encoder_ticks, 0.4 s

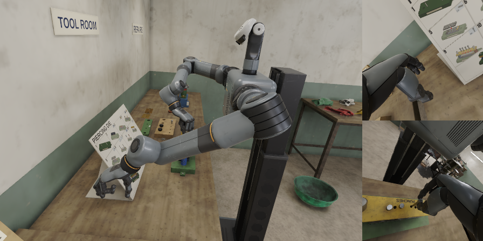R joints 85 57 -83 128 131 -63 -79, 309 -11 161, -5 6 -100, -88 46 7, 1, tips 16 33 123, 24 57 125, 6 45 63, -14 43 56. L joints 30 105 -62 120 47 -28 62, 520 420 113, 0 0 -100, -100 -4 0, 65, tips 17 -6 123, 27 -87 125, 6 -87 125, -13 -40 66. Torso joints 685. Base. Camera 272 976 633, 6 -92 -38, -99 -9 6
3010,2697,1106,3504,3533,1327,1149,1,16,33,123,24,57,125,6,45,63,-14,43,56,2394,3240,1340,3414,2581,1733,2752,65,17,-6,123,27,-87,125,6,-87,125,-13,-40,66,685,0,0,2048

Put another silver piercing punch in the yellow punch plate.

3005,2692,1097,3505,3517,1334,1150,0,19,43,120,23,48,121,6,45,63,-13,43,56,2394,3240,1340,3415,2581,1733,2753,65,17,-6,123,27,-87,125,6,-88,124,-13,-40,66,685,0,0,2048
